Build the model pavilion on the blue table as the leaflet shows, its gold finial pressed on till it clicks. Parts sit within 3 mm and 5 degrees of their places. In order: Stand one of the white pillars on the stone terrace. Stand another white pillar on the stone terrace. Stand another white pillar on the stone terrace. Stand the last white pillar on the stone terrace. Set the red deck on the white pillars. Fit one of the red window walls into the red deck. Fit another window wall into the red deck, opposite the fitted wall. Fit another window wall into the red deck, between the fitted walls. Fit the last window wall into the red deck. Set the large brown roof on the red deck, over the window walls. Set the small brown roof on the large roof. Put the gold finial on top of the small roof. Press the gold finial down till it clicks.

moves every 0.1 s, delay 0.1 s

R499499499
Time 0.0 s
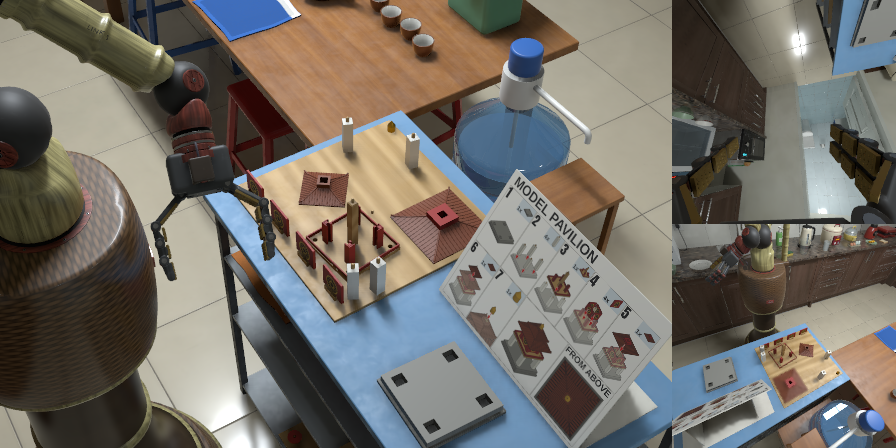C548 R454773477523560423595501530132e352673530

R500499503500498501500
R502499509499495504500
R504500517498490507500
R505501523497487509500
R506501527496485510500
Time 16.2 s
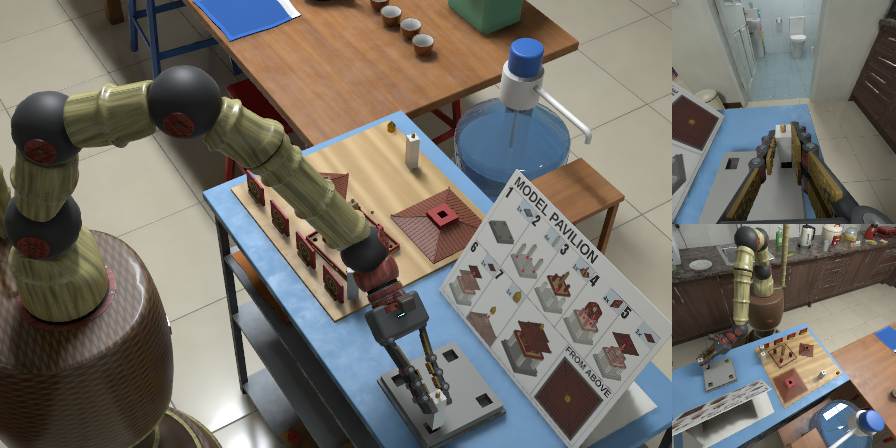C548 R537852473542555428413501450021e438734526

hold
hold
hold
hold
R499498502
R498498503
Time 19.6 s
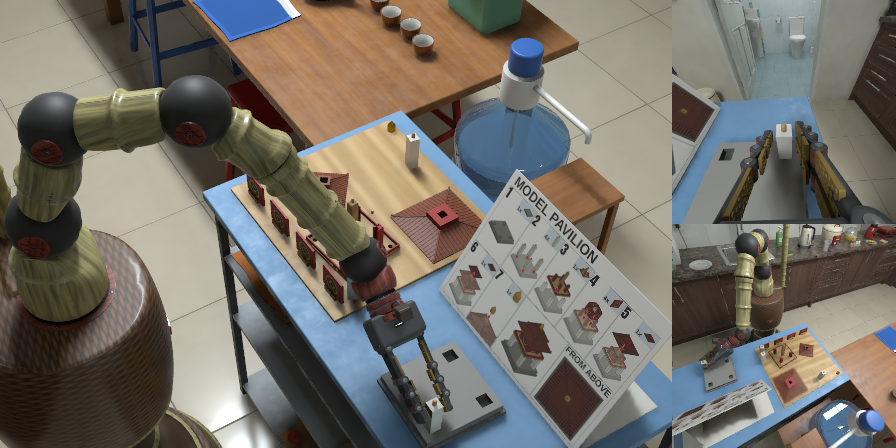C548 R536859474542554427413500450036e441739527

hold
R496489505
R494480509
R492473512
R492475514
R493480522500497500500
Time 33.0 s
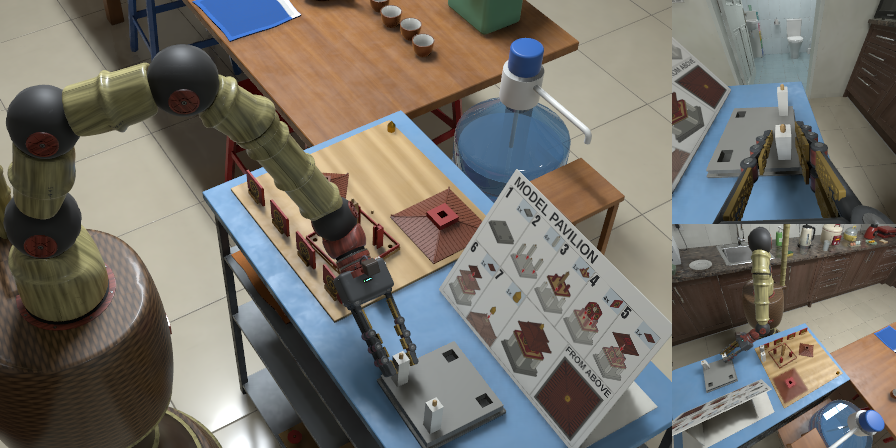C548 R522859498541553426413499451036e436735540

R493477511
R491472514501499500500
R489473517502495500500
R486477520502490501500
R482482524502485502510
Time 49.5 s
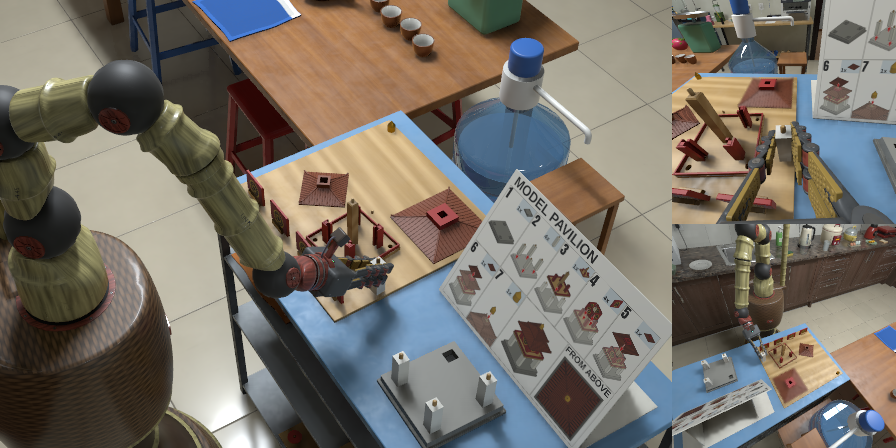C548 R514859550563557553564501423021e418728522

R500481499
R503475495
R507478489500501500500
R518480476500503500500
R526483466500504500500
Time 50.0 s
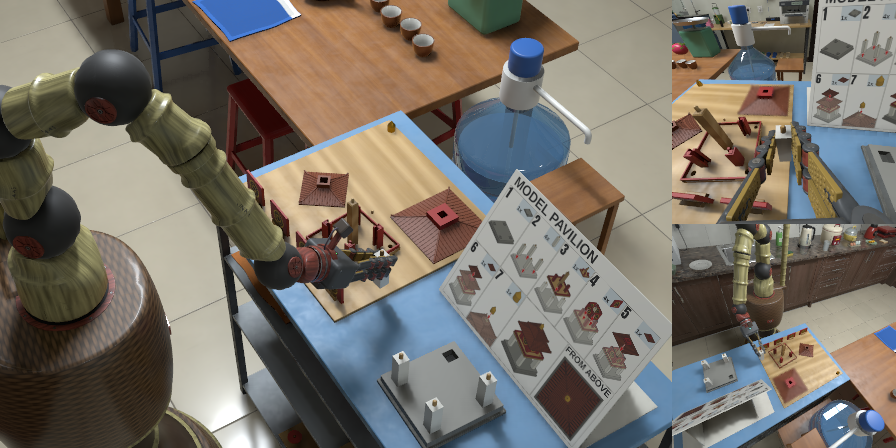C548 R516850547564557552563501422021e414724522

R531486459500505500500
R533489456500506500500
R533493455500507499500
R533495456500506499500
R532499458499506499500
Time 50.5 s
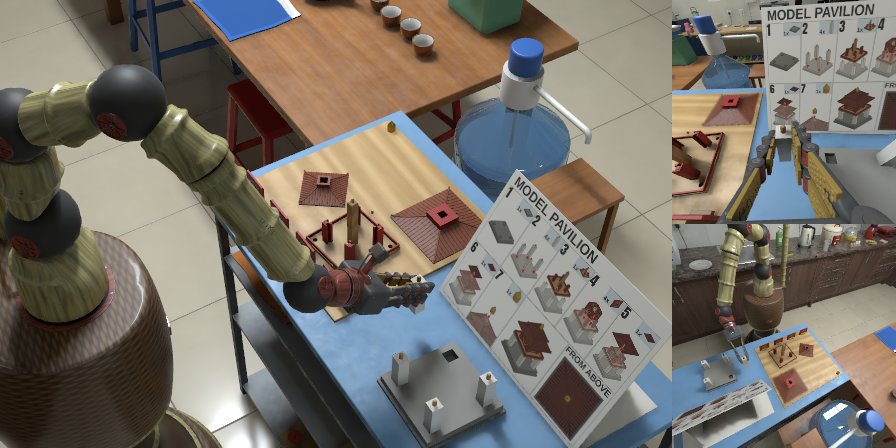C548 R533845526568557547556502417021e421724514

R530501461499506500500
R524506468
R517509476500503500500
R509512487
R502512496500502499500
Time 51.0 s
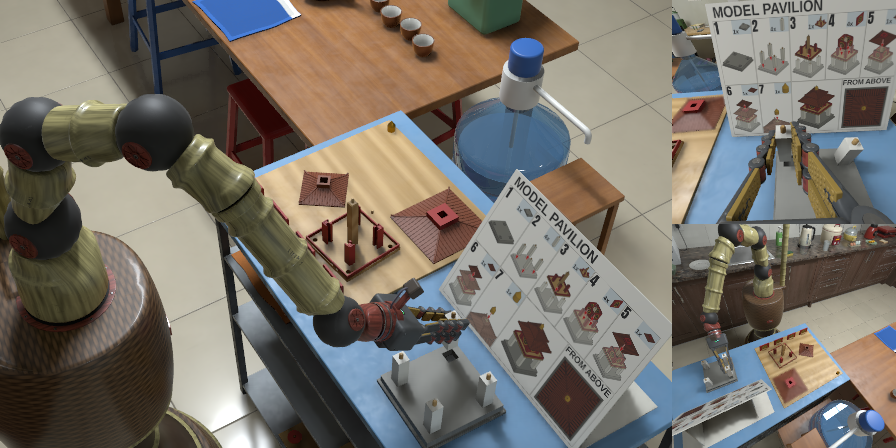C548 R546849509570557542550502413021e430731506

R499507501
hold
hold
hold
R498501500
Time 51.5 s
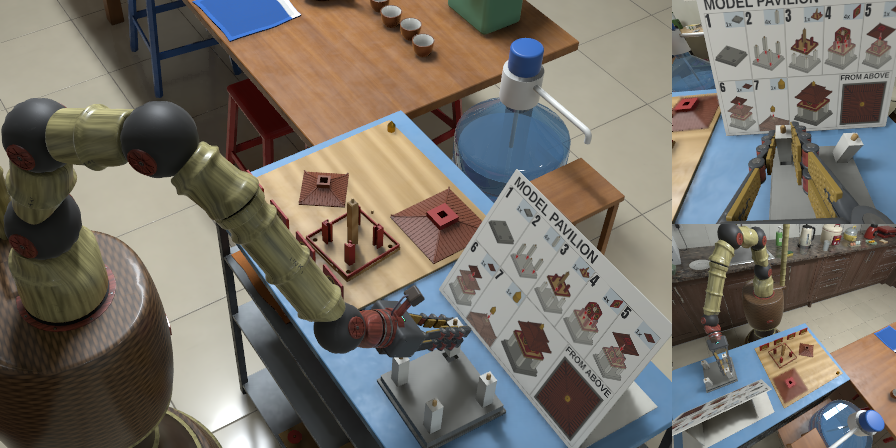C548 R547852509572557541549501413021e432734505

R498503501
R498504501
R499503501
R499503500
R499503500
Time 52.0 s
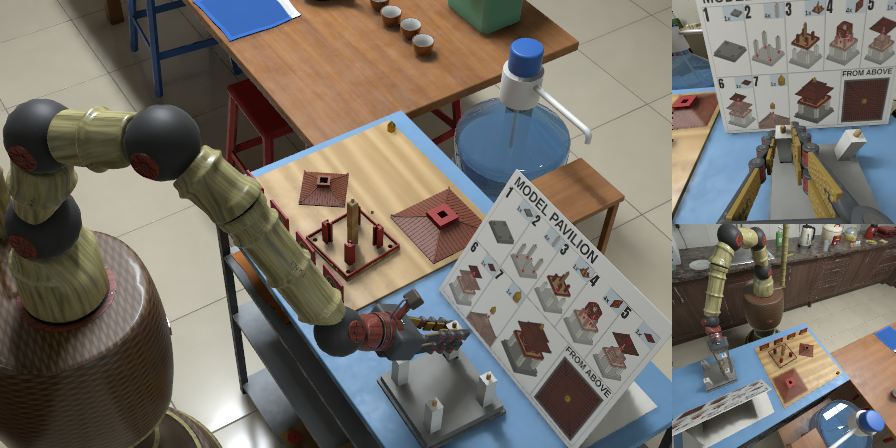C548 R546854509571557541549502413021e432735505

R499503500
R499504501
R498506501
R498507501
R499505500
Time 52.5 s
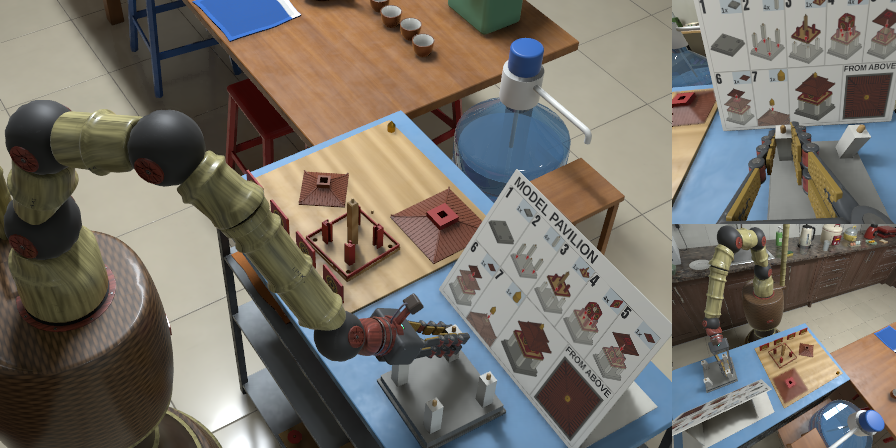C548 R546857509571557541549501413021e434737504

R499503500
hold
R498500501499500500500
hold
hold
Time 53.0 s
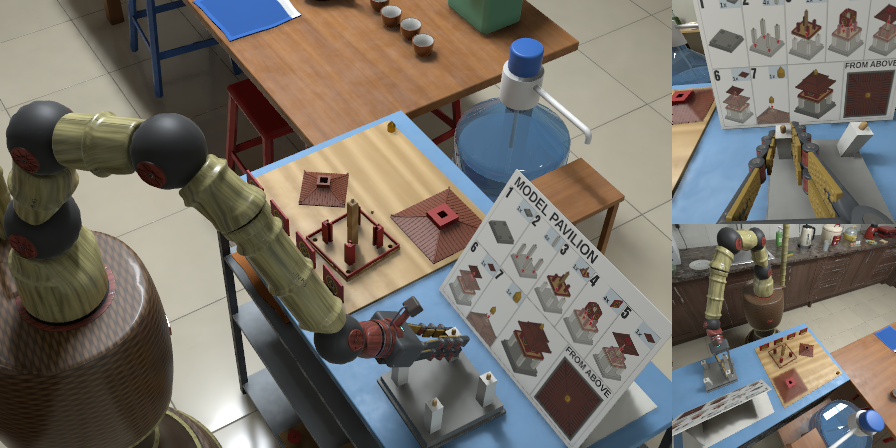C548 R546859509572557541549501413021e434738504

R499499500500500500515
hold
hold
hold
hold
R498497501
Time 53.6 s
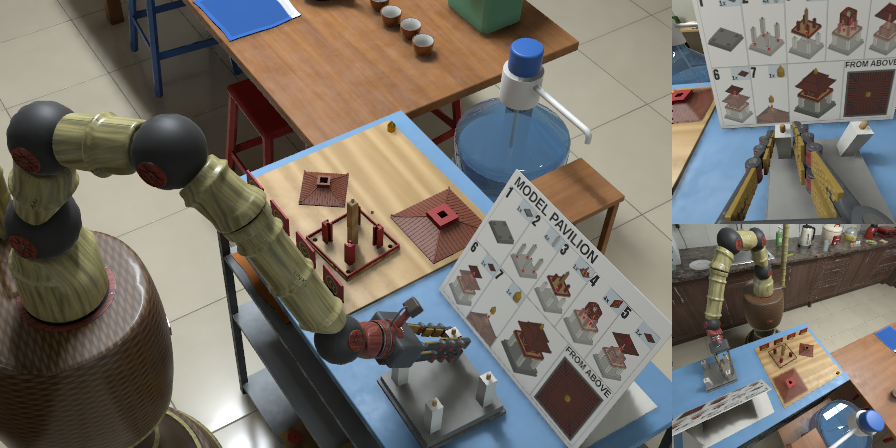C548 R547859509572557541549501413031e435738504

hold
hold
hold
R495490498
R491482496
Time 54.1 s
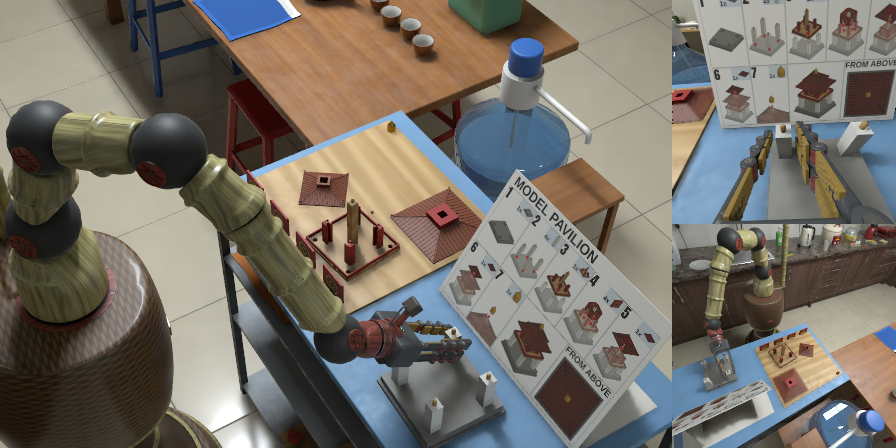C548 R546859509572557541549501413036e434738504

R488475494
R486475495
R485475501500499501500
R482475510500498501508
R476475523500498500500
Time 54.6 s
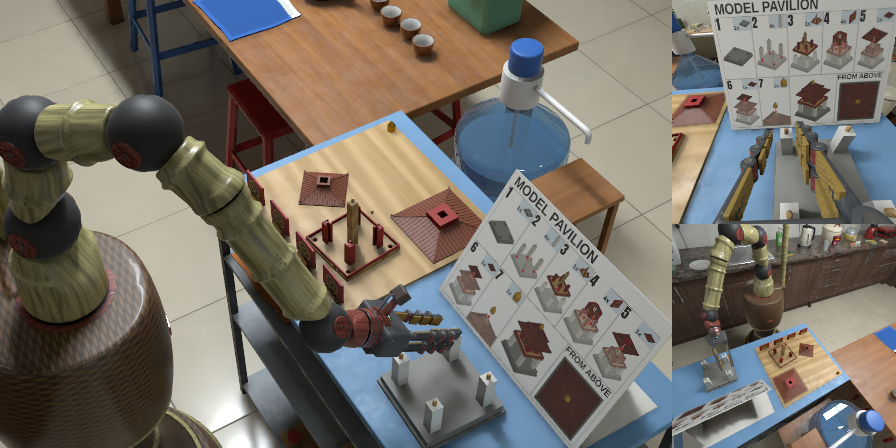C548 R540848507571557541549501413036e427730505

R470477533500498500500
R467478539500497500500
R467480541500496500500
R467483541500496500500
R468485542500496500500
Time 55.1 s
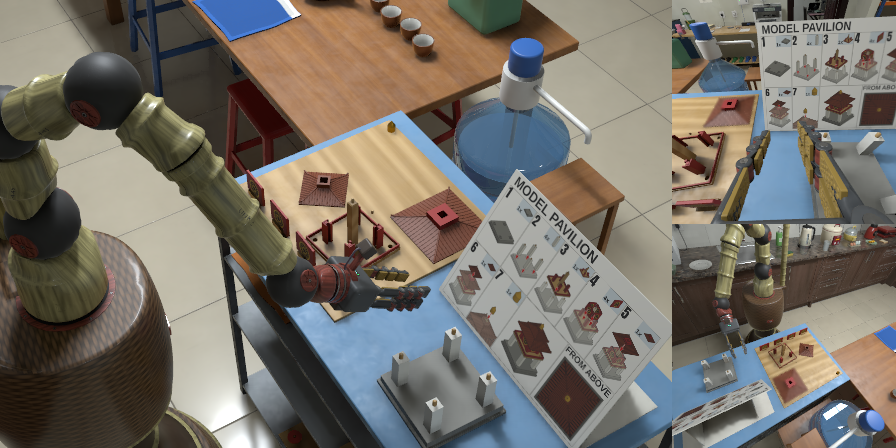C548 R525837525570557544553500415044e413719514

R468485543501496500500
R468486544501496500500
R468488544501496500500
R469489545500496501500
R469490545500496501500e474490514
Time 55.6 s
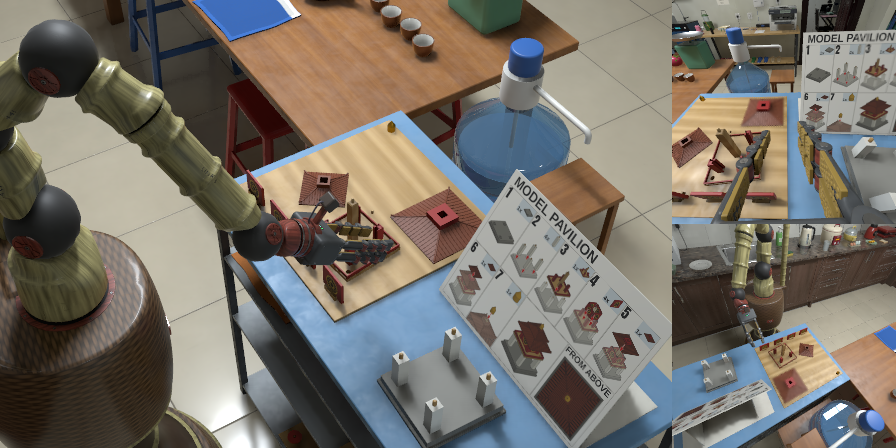C548 R509831546567557548558501418044e397713524

R470490545500496500500e474492512
R472493543e477496510
R475496540501497500500
R481499533
R488503526
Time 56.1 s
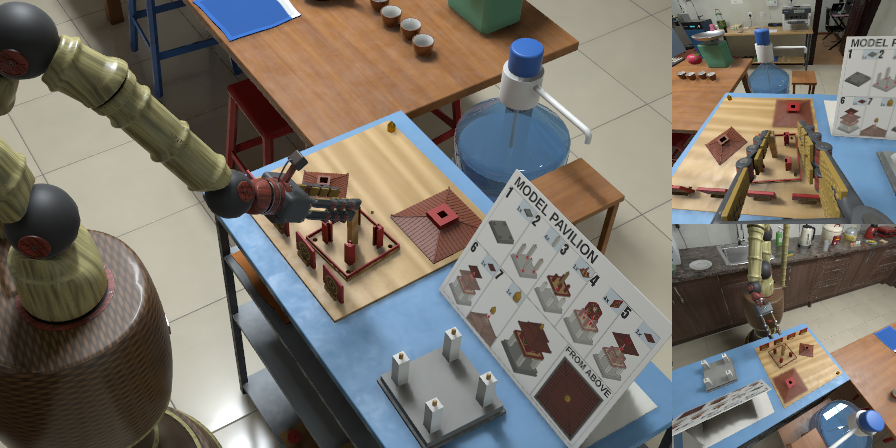C548 R495828568565557550561500421044e382710530

R495507517500498500500
R500509509
R502506502
hold
hold
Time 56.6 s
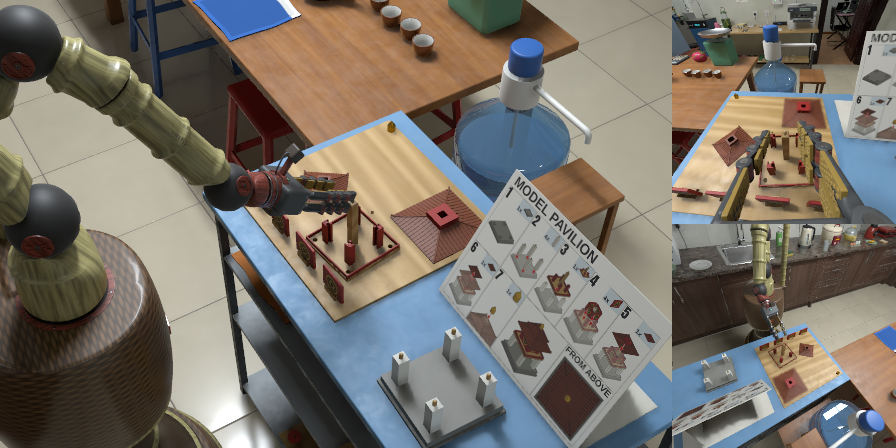C548 R494832575564557551563500422044e382712531

hold
hold
hold
R500499499
hold
hold
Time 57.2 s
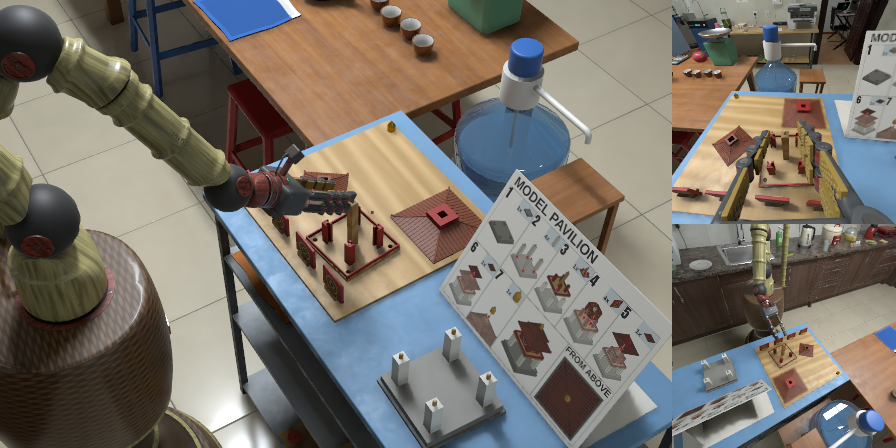C548 R494832574564557552563500422044e383712531

hold
R503507501
R507516504
R511525508
R513527509501500500500
R511526508
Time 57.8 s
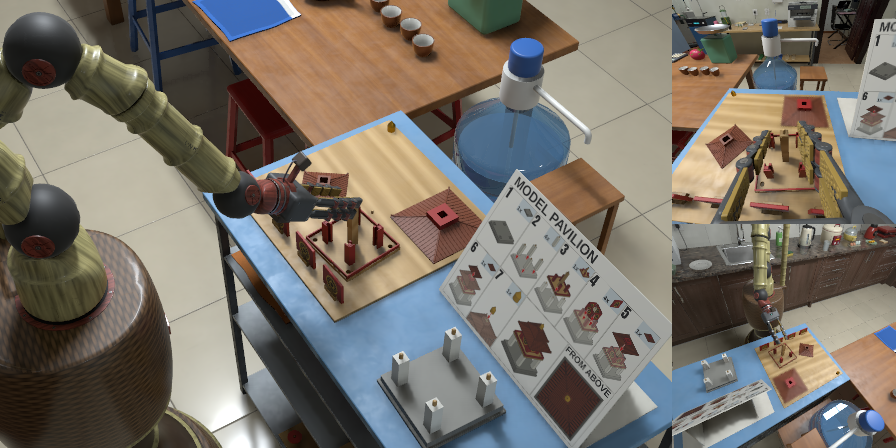C548 R497839577564557552563501422044e389716532

R509521506
R505514504
R503509503500500500465
R502504501
R501501500
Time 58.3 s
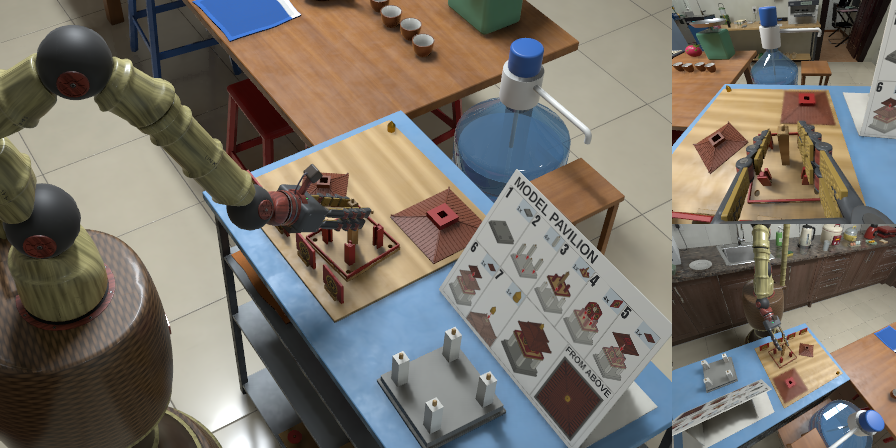C548 R501849580563557552563501422044e398723534

hold
hold
hold
hold
hold
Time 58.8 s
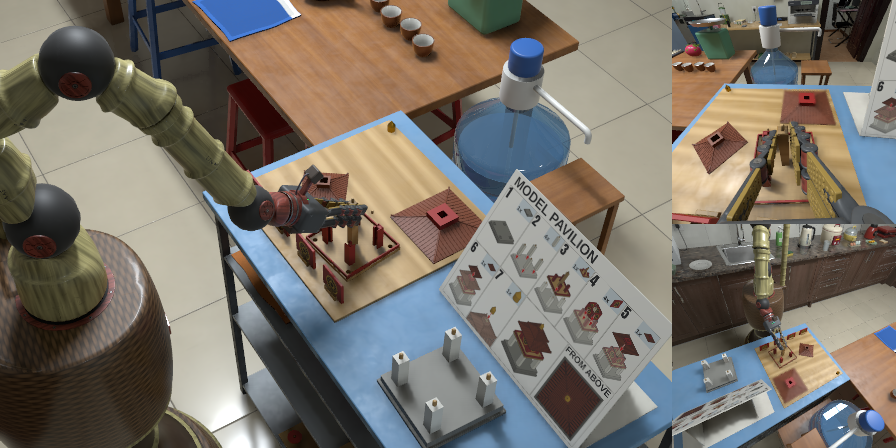C548 R501849580563557552563501422016e399723534

hold
R499488499
R500476498
R502460494500501499500
R504452488500502500500
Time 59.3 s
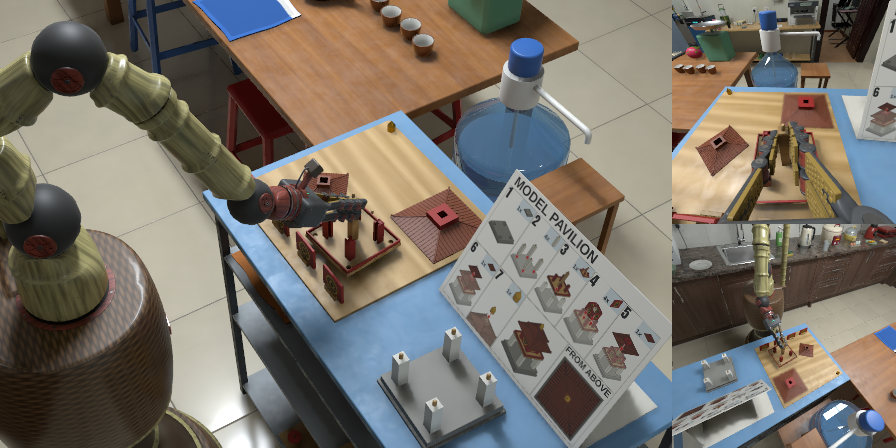C548 R502843579563557552563501422015e396721534

R509449477500502500500
R514453468500502500500
R518461459
R520468454500502500500
R521473450500503499500
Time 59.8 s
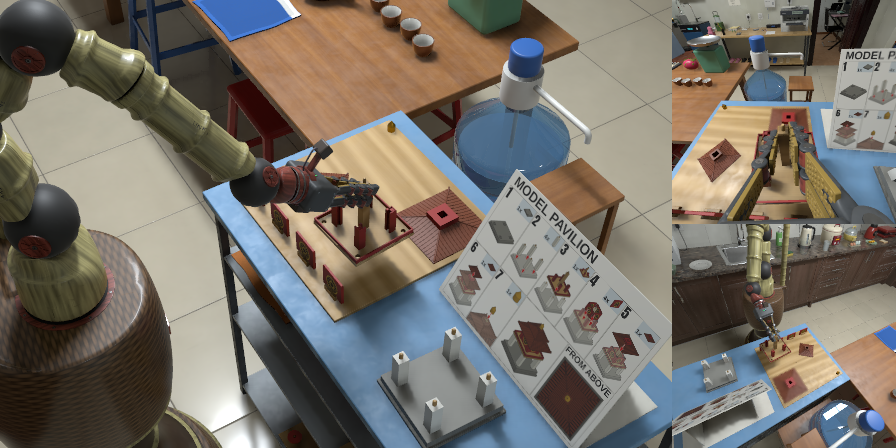C548 R508821565565557550560501420015e388708530

R522477449500504499500
R522482448
R522485447500503500500
R522489446500504500500
R523490446500504499500
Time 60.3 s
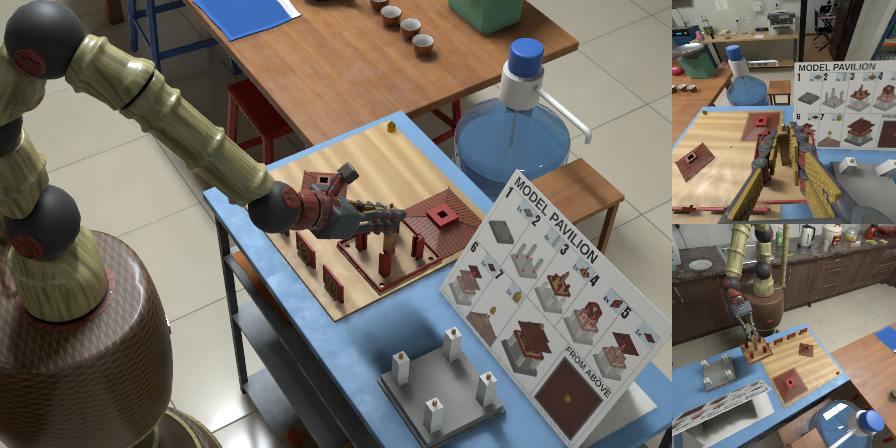C548 R519812539567557547557502418015e393705525

R522493446500503499500
R522495447500503500500
R522498447500503500500
R522501447499503500500
R521505449499503499500
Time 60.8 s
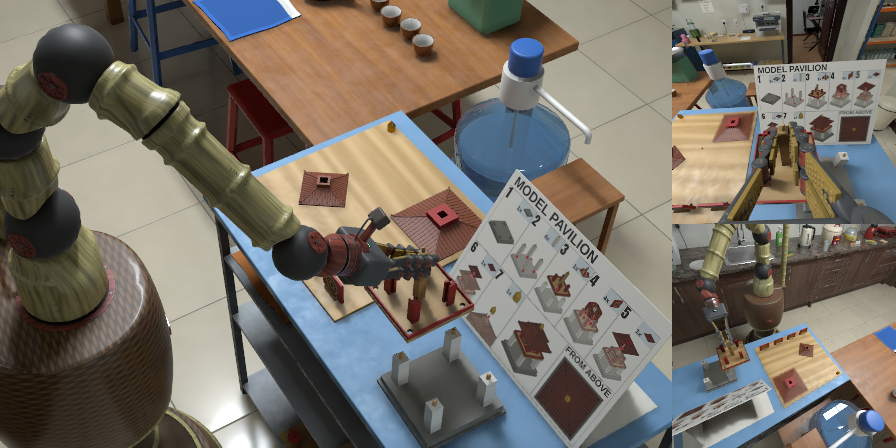C548 R532811512569557544553502415015e405708515

R520508451500503499500
R516513460500503499500
R512517469
R506517483
R501515494
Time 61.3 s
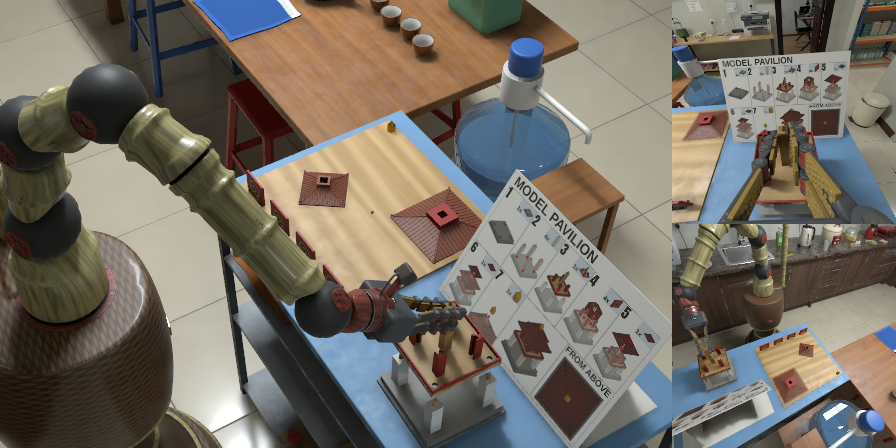C548 R541818490571557542550502413015e416715503

R499508500
hold
hold
hold
hold
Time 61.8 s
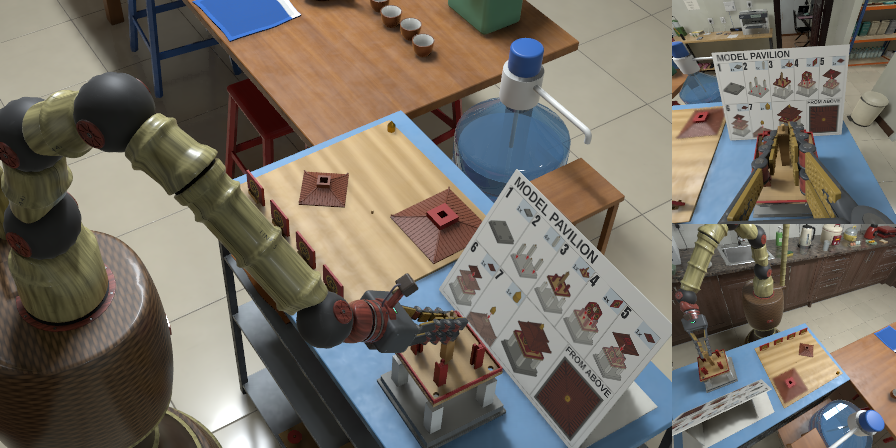C548 R541821490571557541549501413015e419718501

hold
R498498501
R497497502
hold
hold
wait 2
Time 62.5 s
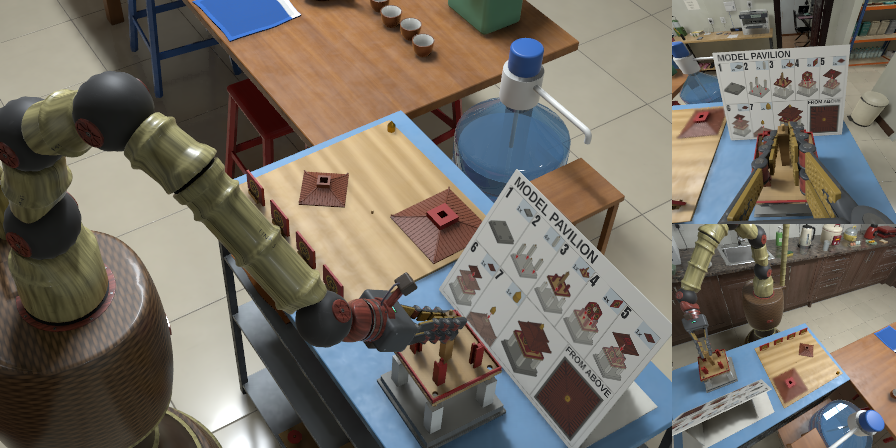C548 R541821490571557541549501413015e419717502

R499500500
R499502500
R498504500
R498504500
R498504501
R499503501
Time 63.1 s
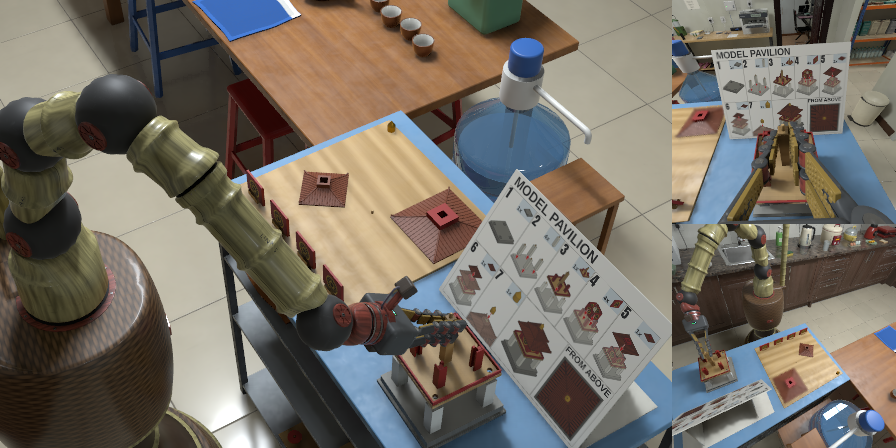C548 R541824490571557541549501413015e419718501

R499502501
R498502500
R498504500
R498505500
R499505501
